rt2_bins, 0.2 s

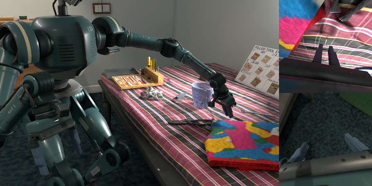R 454 -316 178, 34 0 -94, 22 -97 8, 110. L 557 560 38, 21 40 -89, -89 45 -1, 18. Base. Camera 985 -607 575, -62 70 -34, 75 66 0

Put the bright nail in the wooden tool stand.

0 128 128 128 128 128 128 0 129 129 120 128 128 128 214 128 128 128
